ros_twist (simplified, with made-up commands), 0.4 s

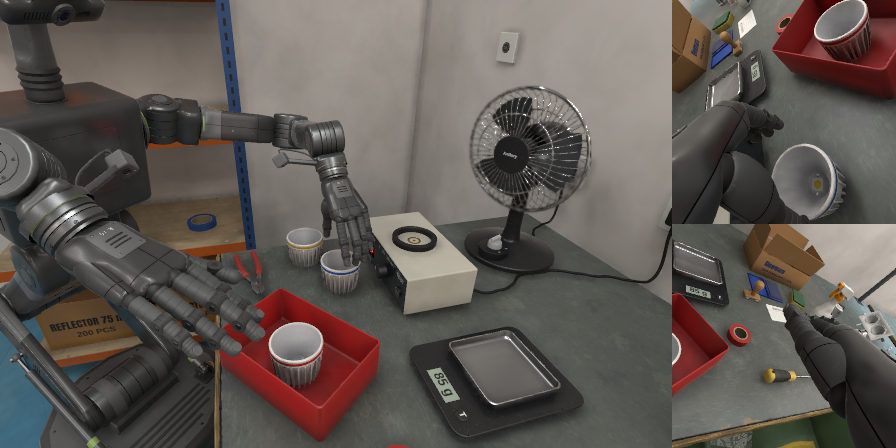R 594 -186 215, 20 4 -98, 96 19 20, 28, tips 55 104 74, 26 141 101, 4 153 102, -17 142 101, -40 122 85. L 563 212 103, 0 0 -100, -81 59 0, 96, tips 15 12 123, 21 -106 124, 4 -106 125, -13 -107 122, -28 -104 102. Camera 889 -369 512, -44 77 -47, 87 50 1

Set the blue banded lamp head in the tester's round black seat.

right_twist: {linear: {x: 0.000, y: 0.000, z: 0.000}, angular: {x: 0.00, y: 0.00, z: 0.00}}
right_gripper: {position: 0.028}
right_thumb: {thumb_x: 0.000, thumb_y: 0.000, thumb_z: 0.000}
right_index: {index_x: 0.002, index_y: 0.000, index_z: 0.000}
right_middle: {middle_x: 0.000, middle_y: 0.000, middle_z: 0.000}
right_ring: {ring_x: 0.000, ring_y: 0.000, ring_z: 0.000}
right_little: {little_x: 0.000, little_y: 0.000, little_z: 0.000}
left_twist: {linear: {x: 0.001, y: 0.003, z: -0.078}, angular: {x: -0.02, y: -0.01, z: 0.02}}
left_gripper: {position: 0.096}
left_thumb: {thumb_x: 0.000, thumb_y: 0.000, thumb_z: 0.000}
left_index: {index_x: 0.000, index_y: 0.000, index_z: 0.000}
left_middle: {middle_x: 0.000, middle_y: 0.000, middle_z: 0.000}
left_ring: {ring_x: 0.000, ring_y: 0.000, ring_z: 0.000}
left_little: {little_x: 0.000, little_y: 0.000, little_z: 0.000}
